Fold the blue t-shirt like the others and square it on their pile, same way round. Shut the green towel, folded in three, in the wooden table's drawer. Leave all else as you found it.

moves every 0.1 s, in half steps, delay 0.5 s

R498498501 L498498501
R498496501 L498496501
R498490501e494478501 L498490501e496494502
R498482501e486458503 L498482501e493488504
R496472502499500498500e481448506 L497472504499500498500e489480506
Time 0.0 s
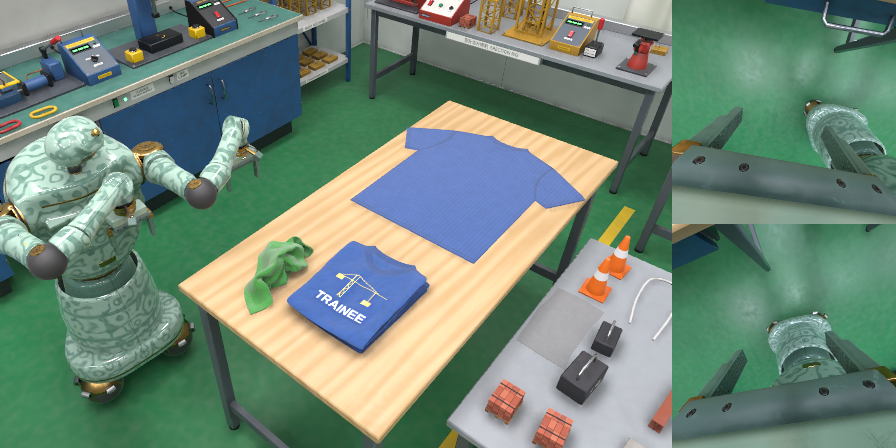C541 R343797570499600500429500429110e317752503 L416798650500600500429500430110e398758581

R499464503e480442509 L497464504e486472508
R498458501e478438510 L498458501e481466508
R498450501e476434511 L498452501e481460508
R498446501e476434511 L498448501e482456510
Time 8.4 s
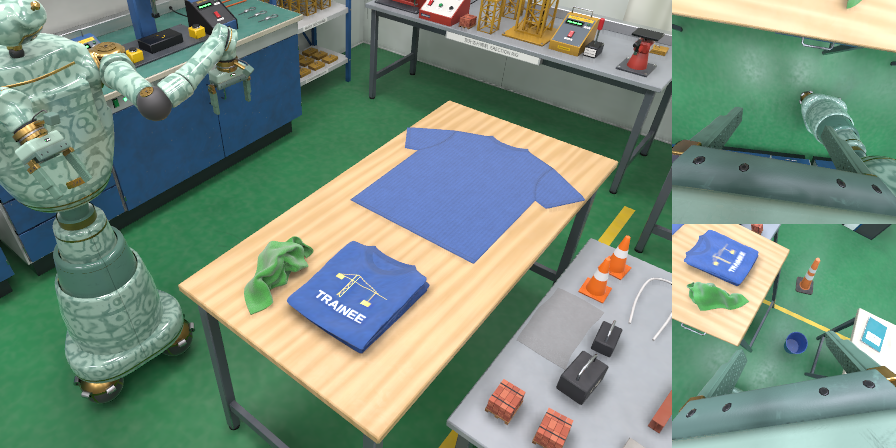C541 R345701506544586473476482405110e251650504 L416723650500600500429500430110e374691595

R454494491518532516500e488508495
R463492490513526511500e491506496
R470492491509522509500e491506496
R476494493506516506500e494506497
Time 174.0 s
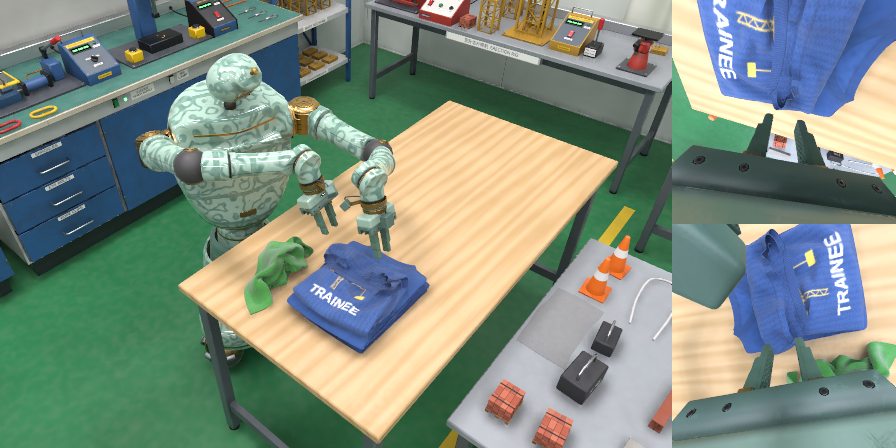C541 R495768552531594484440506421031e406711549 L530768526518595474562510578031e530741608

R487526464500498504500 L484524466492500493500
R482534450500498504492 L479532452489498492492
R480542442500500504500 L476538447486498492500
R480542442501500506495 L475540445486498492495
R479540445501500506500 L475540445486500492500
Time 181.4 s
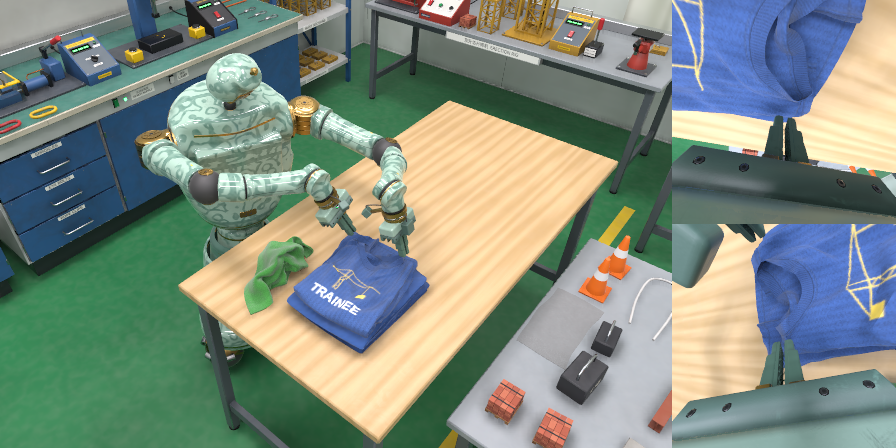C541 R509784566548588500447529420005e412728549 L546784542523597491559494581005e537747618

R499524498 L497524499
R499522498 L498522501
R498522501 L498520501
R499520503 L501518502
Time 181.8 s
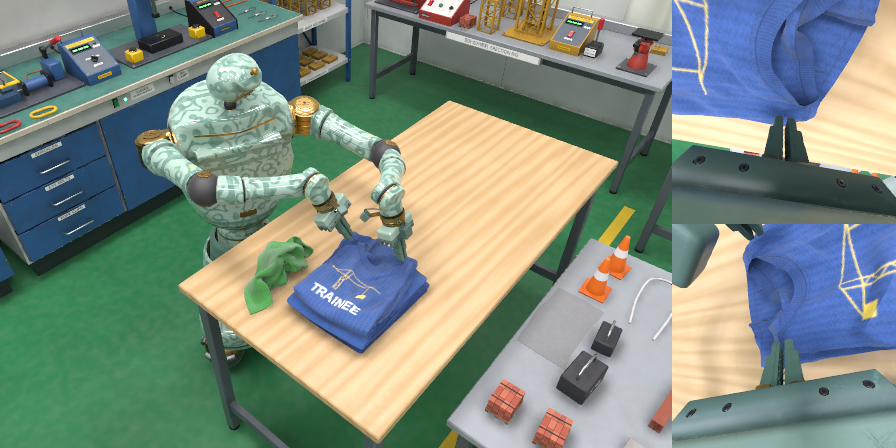C541 R508788565548588500447528420005e412730548 L545789541523597490559494581005e536749618

R506514511 L507514505
R512510518 L516512509
R517506523 L523506513
R519502526 L527502513500500500497
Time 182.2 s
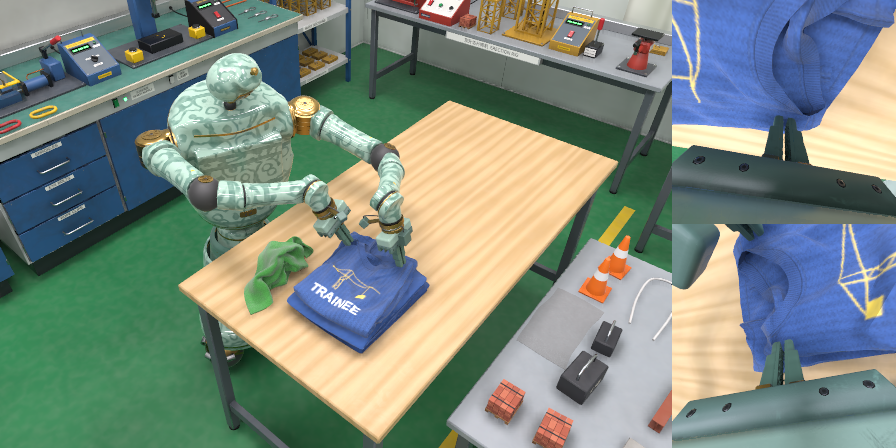C541 R508793565548588500447529420005e412733548 L545793541523597490559494581005e536752618

R517500527 L527500513
R515498528 L526500511500500500507
R513498520 L523498508
R510498515 L517498507
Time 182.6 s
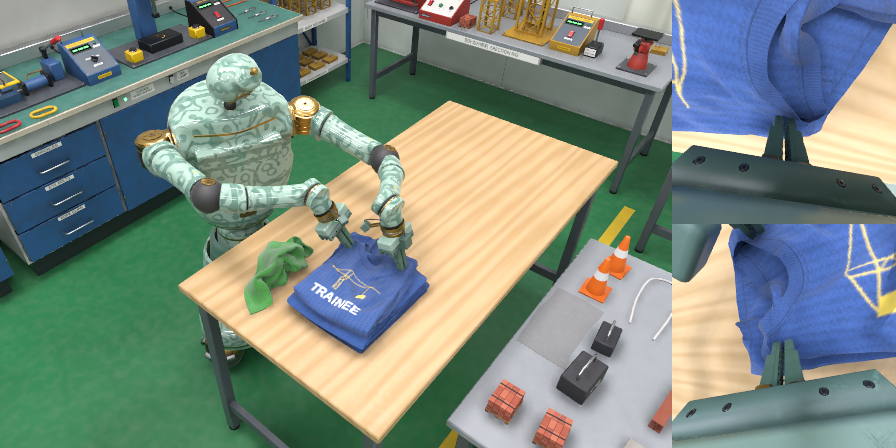C541 R511796568548588500448529420005e415735550 L548797542523597490559494581005e537754620

R505496509 L509494504
R503490505 L504490503
R499484503 L501482502
R499478503 L501478502
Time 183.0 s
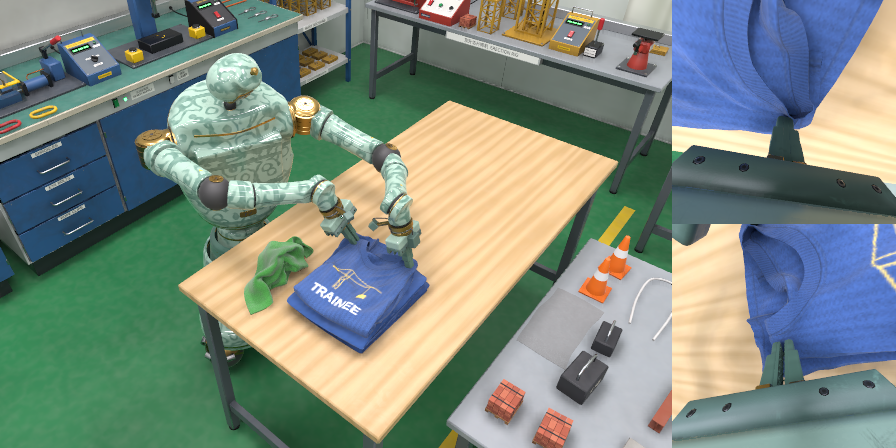C541 R514796573548588500447529420005e419735554 L553797544523597490559494581004e538753622

R499472503e501476502 L500472500
R501468502 L500468500
R500466500 L500466500
R498470501 L500470500
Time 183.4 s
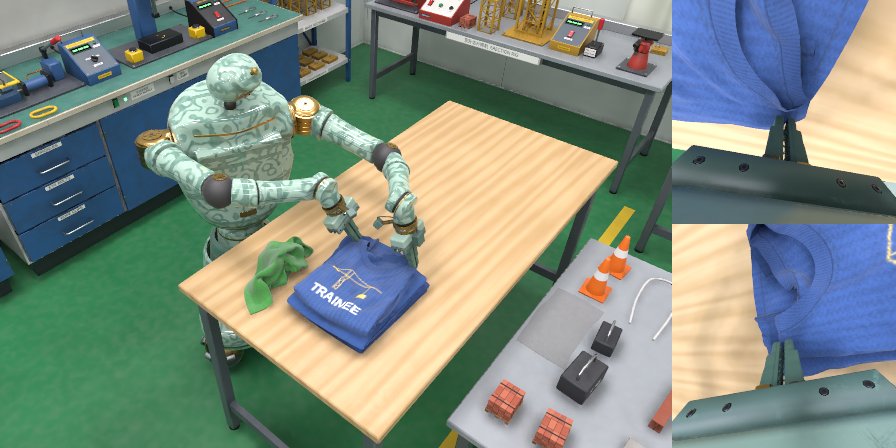C541 R515794574548588500448529420005e419735555 L555795545523597490559494581004e538753622

R498478501 L498478501
R498484501 L499484503
R493482499498500501500 L499484510
R484478500497500504500 L498478517498496501500
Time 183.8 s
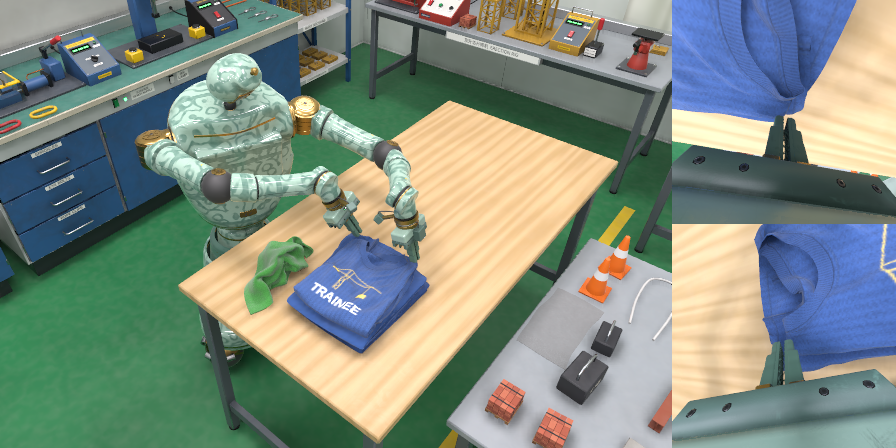C541 R515789575548588500448529420005e419730555 L556790545523597490559494581004e539750622

R470466500498500508500 L497464531497492504500
R458454498497502511500 L497452545496490505500
R445446496496502514500 L495444557496488505500
R435444494497500515500 L496442568496486505500
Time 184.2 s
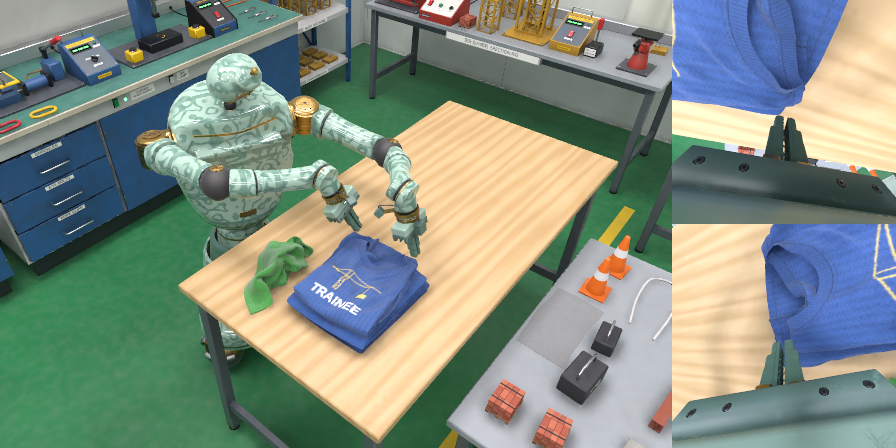C541 R515784574547588500447528420005e419728555 L556785546523597490559494581004e539748622

R428446493498500513500 L500446575495482507500
R425452493499500510500 L502452579495480507500
R424456494498500508500 L503456580497478506500
R419458494499500507500 L505458584497476506500
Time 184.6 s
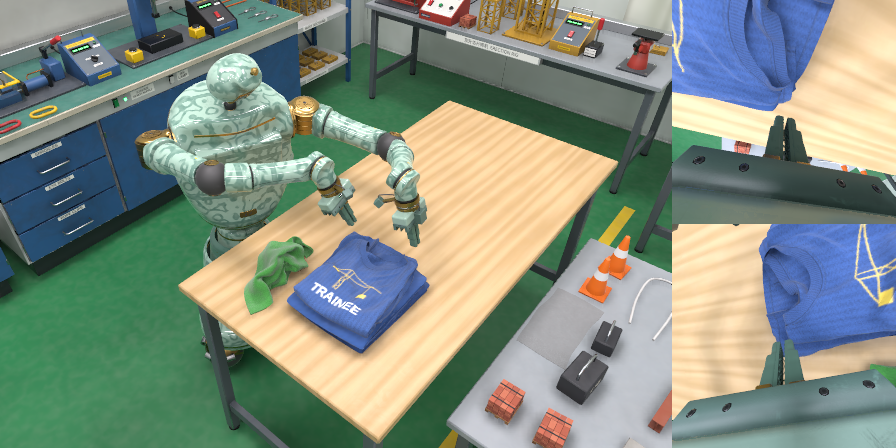C541 R508777574542591497445523420005e415719553 L555777552521597489554498584004e544743630

R415462494499500507500 L506460587497476506500
R415468494499500507500 L509464588497478506500
R419474494498502505500 L510472581497480506500
R428480493498502505500 L510480572496482505500
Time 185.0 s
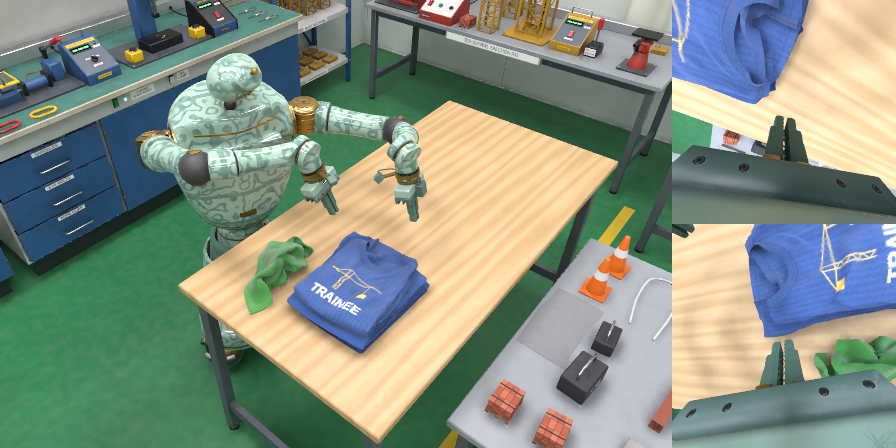C541 R491765572534594495443517419005e404709548 L556765570519597487541504591004e548737645

R447488495500500504500 L506486553497486504500
R465492498 L506492536499490503500
R483498498 L502496517
hold
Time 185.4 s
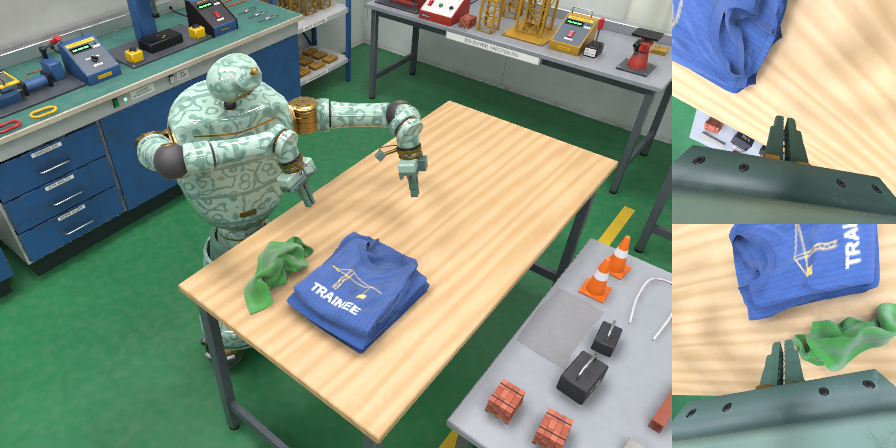C541 R474758570531595494442514419005e390702544 L558758588517598487525509596004e550733662

R498500501
hold
L500500500
R507500501498498501500 L497500490500502500500
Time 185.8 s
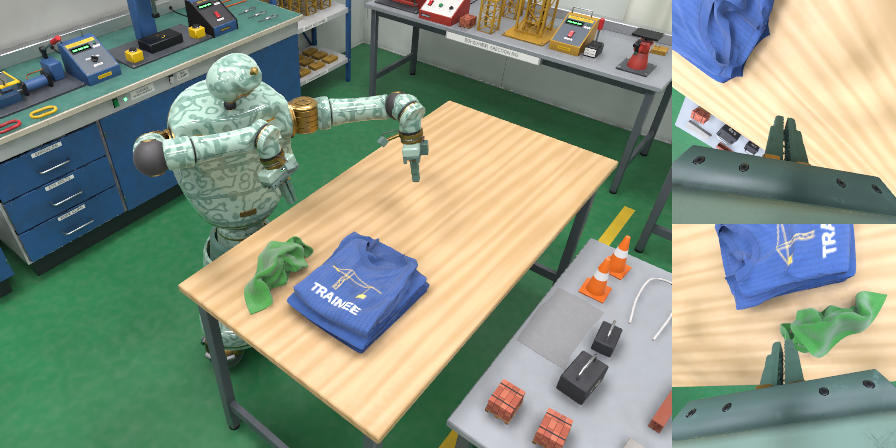C541 R466756570530595494442513419005e383700542 L559756596516598486518511598004e549733669

R519502501497494499505 L495502478500504500505
R533508502496488497500 L493506458502510499500
R547512502496482497504 L488510440503514496504
R557516501494478497500 L485514426503516496500
R562522501493476495504 L485520422501518497504
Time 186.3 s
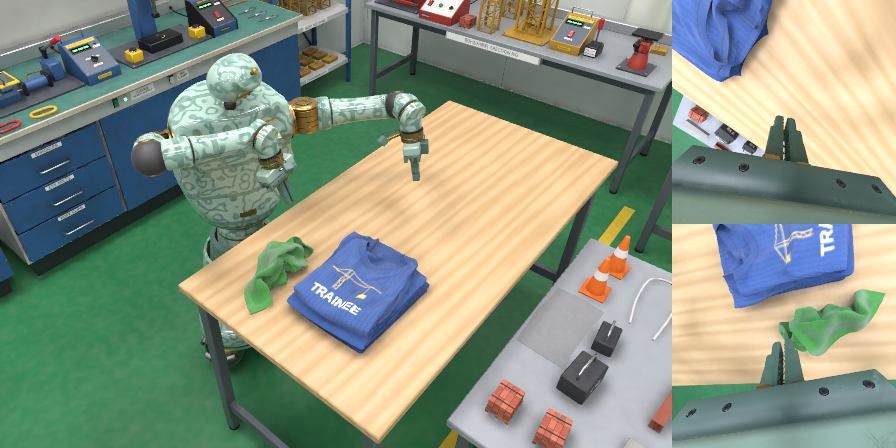C541 R466757570529596494443512419005e384700543 L559756595516598487518510598004e549733669

R564528500492474493500 L486526424501518497500
R564532500492474493504 L487530425503518496504
R562534501492474493500 L487534430503520496500
R559536500492474493504 L488538436502520495504
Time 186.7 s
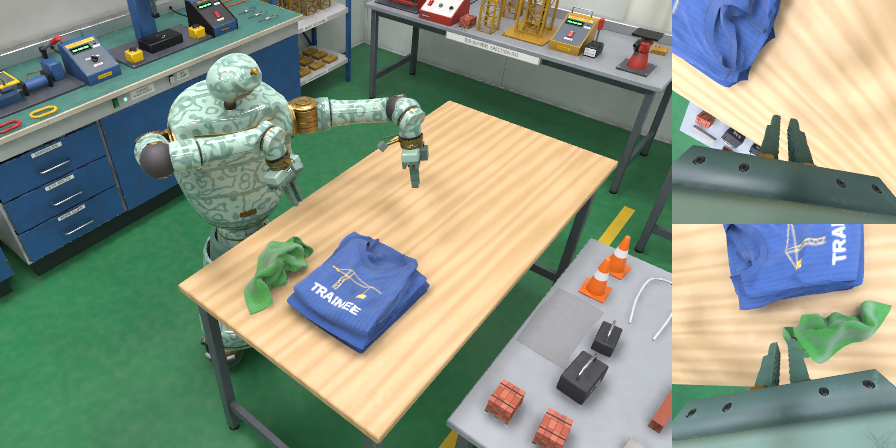C541 R476759570531595495453511412013e392704543 L557759583516598487527508596012e550733657

R556540499492474493500 L490540439500518496500
R555542497492474493504 L492542443501518497504
R554544498493476495500 L494544447503520496500
R554546498493476495500 L494546451503520496500
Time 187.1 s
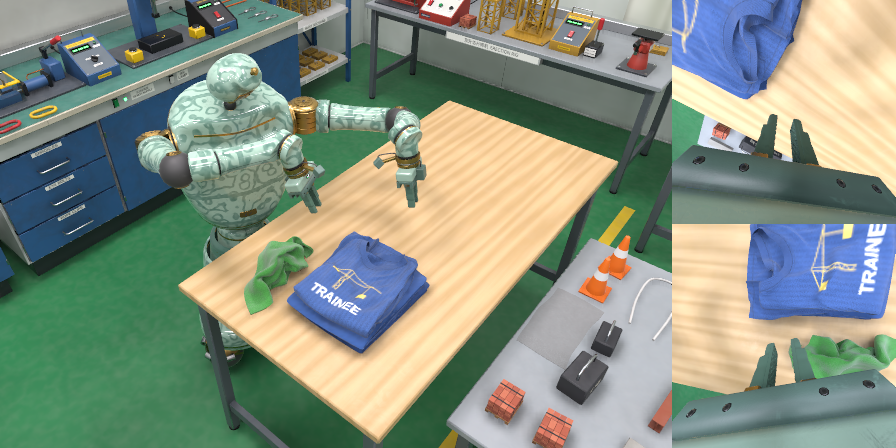C541 R489766570536593496471507405021e402714545 L554765567516598487540505591020e548737643

R551550497494480494500 L494548455500516496500
R547552495495486496500 L495552462498510496500
R540552494 L496554468499506498500
R532548496 L498552476500502500503
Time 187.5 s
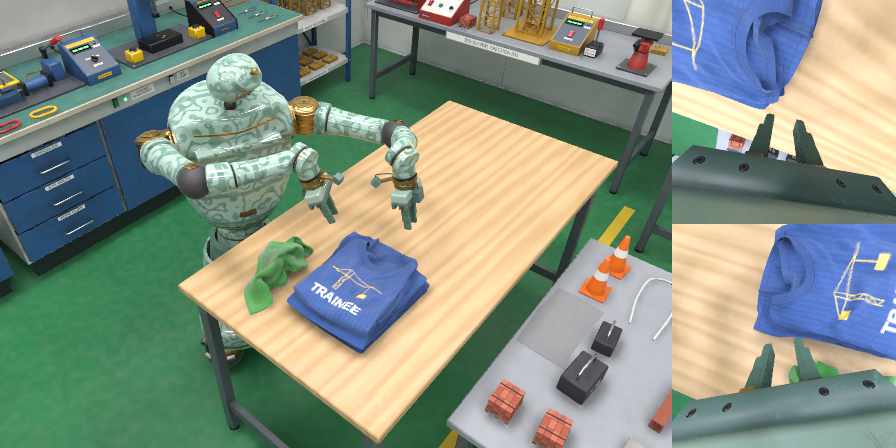C541 R501775569540592499490503401029e410724548 L552774555517598487553503585028e544743632

R523536497 L499538485
R514524497 L500524491
L498510496
R500502500 L497502499
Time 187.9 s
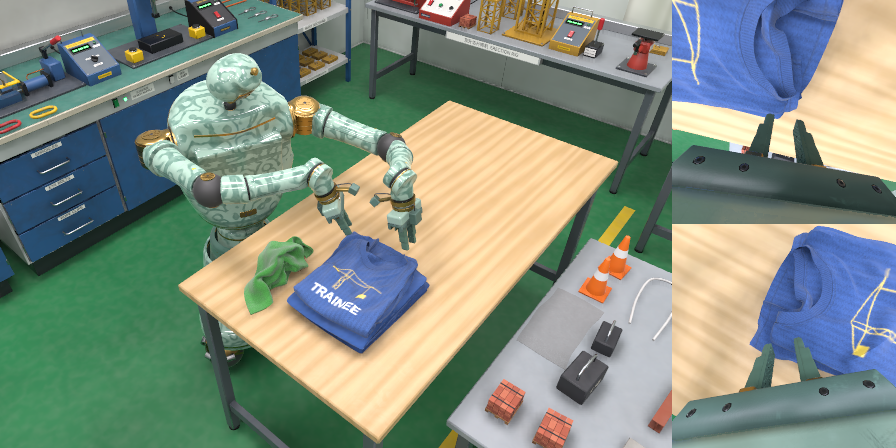C541 R511786568542591501501500400029e417735553 L551786546517598486560501580028e540749625

L498498501
hold
hold
hold
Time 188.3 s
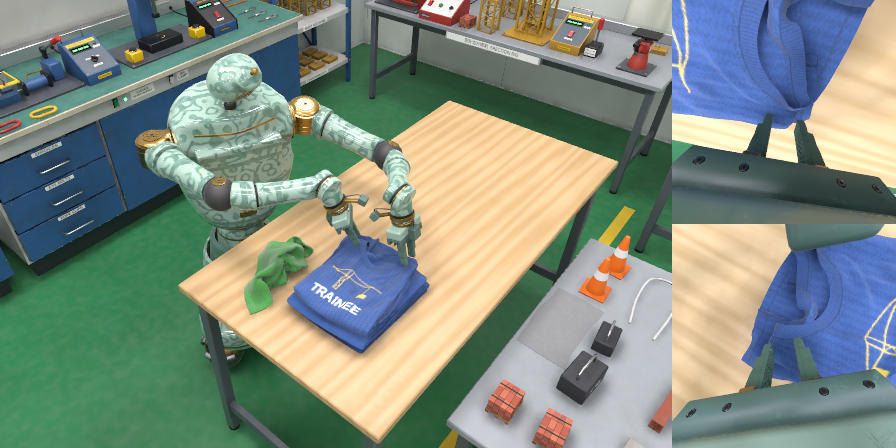C541 R515792568542591500501500400029e420739556 L551792544517598486560501580031e539753623

R500506500 L500506500
R500518500 L500518500
R501528502 L500528500
R499526503 L498526501
R498518501 L498520501
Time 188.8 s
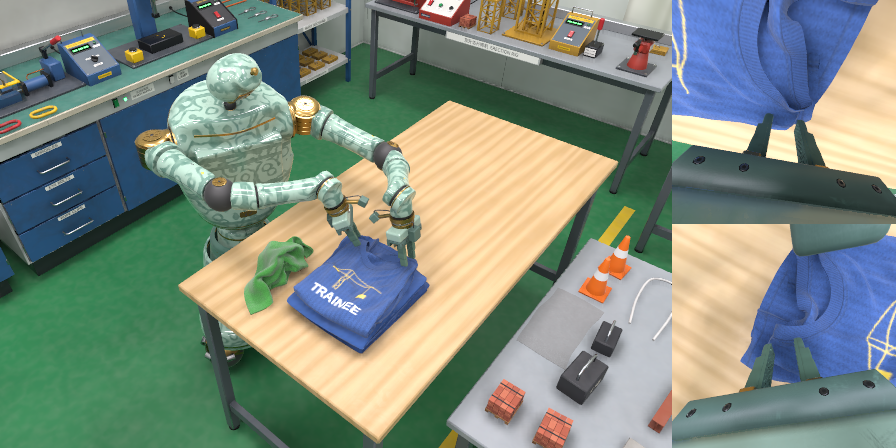C541 R515792568542591500500500400029e420739555 L551792544517597486560501580031e539753623

R498512501 L498512501500500500497
R498508501 L498506501500500500509
R498502501
R498498501
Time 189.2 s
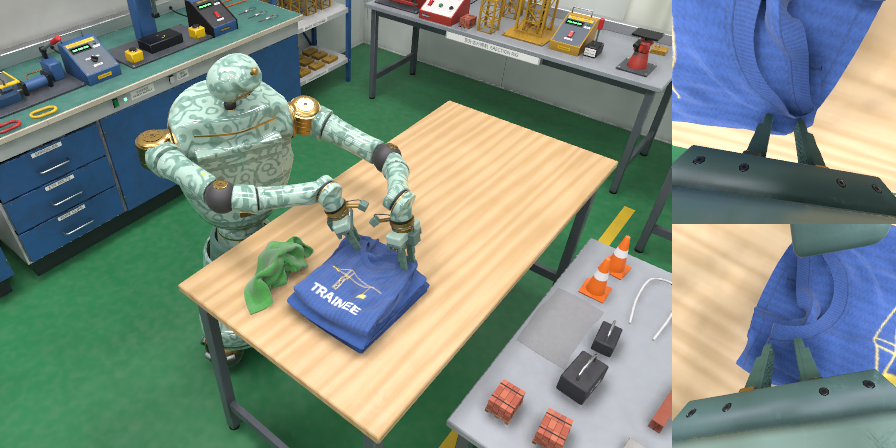C541 R515797568542591500500500400029e420742556 L551797544517598486560501580031e538755623

hold
R500500500 L500500500
hold
L500500500
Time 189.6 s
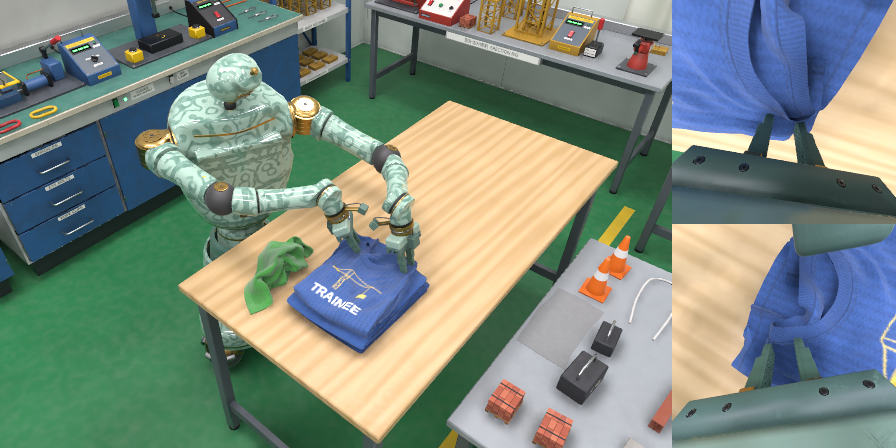C541 R515798568542591500500500400029e420743556 L550799544517597486560501580030e538756623

hold
R501500502
L500502500
hold
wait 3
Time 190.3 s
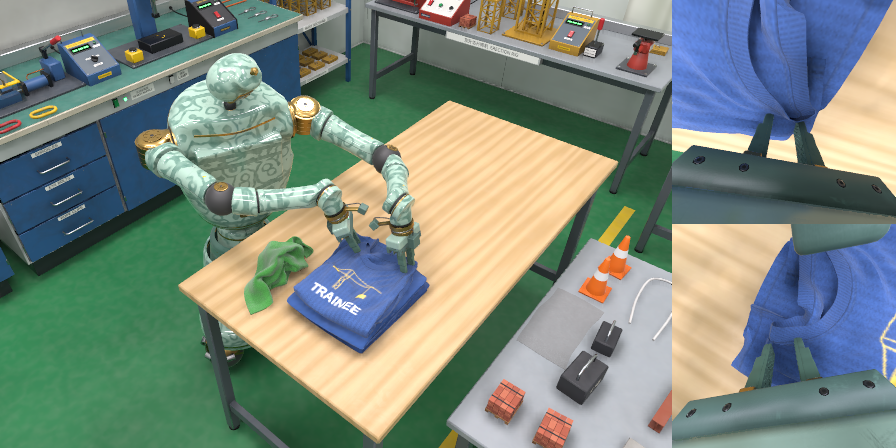C541 R515798568542591500500500400029e420743556 L551799544517598486560501580030e538756623

R500500500500500500497 L498500501500500500497
hold
R500500500500500500497
hold
L500502500
L500502500500500500497
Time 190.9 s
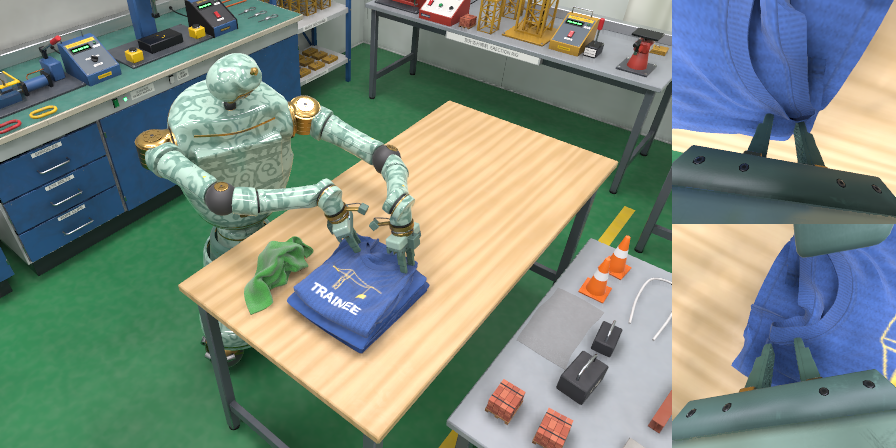C541 R515798568542591500500500400026e420743556 L551799544517598486560501580030e538756623

R501502502 L501500502500500500497
hold
R498500501 L500500500
hold
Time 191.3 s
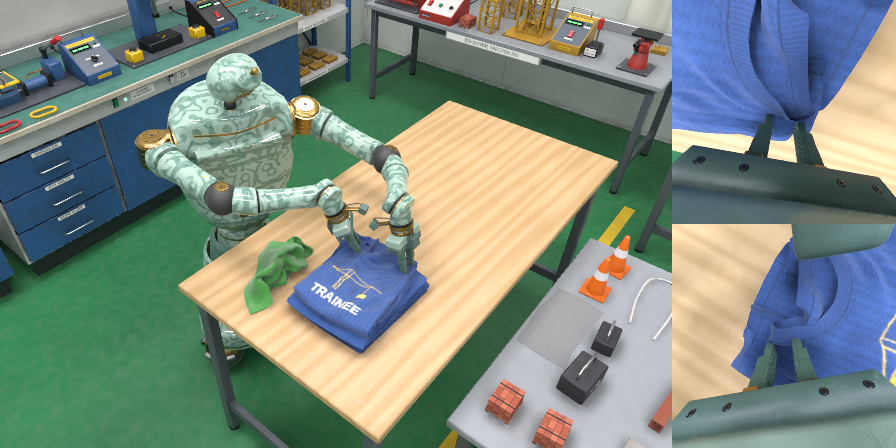C541 R515798568542591500500500400023e420743556 L550799544517598486560501580026e538756623

R500500500500500500497 L500500500500500500497
hold
R501500502500500500497 L501500502500500500497
L500502500
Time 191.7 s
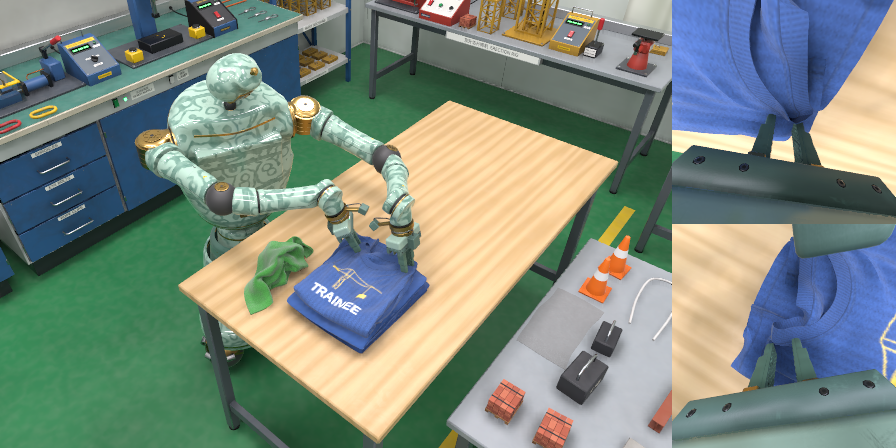C541 R515799568542591500500500400023e420743556 L551799544517598486560501580024e538756623

hold
hold
hold
hold
